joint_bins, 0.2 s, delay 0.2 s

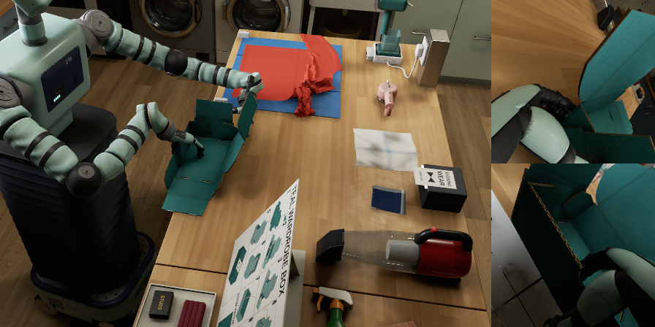R joints 65 24 -67 104 58 -92 90, 451 59 913, 2 1 -100, 90 44 2, 64, tips 13 3 105, 18 78 105, 3 81 104. L joints 47 36 -16 48 143 -102 61, 554 204 957, -44 -90 0, -73 36 58, 69, tips 13 1 104, 18 -80 106, 3 -81 105. Torso joints 277. Base. Camera 1010 -1021 1966, -23 70 -67, 94 33 2

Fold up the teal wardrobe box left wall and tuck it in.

129 127 129 124 128 131 125 191 128 128 128 128 128 128 128 128 128 116 134 130 158 118 142 128 216 128 128 128 128 128 128 129 129 128 128 128 128 128
